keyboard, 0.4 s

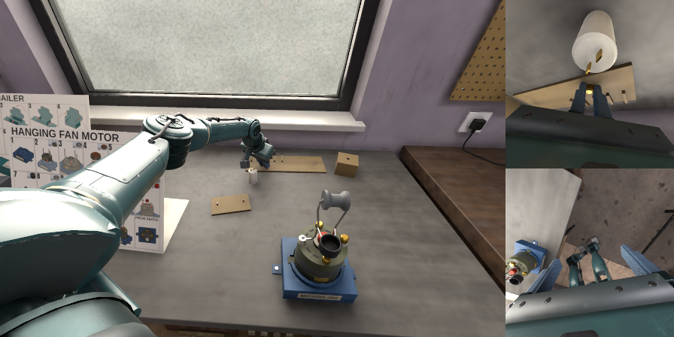R 396 242 37, 0 100 0, 57 0 -82, 110. L 44 502 677, 28 90 34, -77 0 63, 14. Base. Camera 527, 0 61 79, 100 0 0

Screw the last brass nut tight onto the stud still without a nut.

L> d2 r35 s21 x14
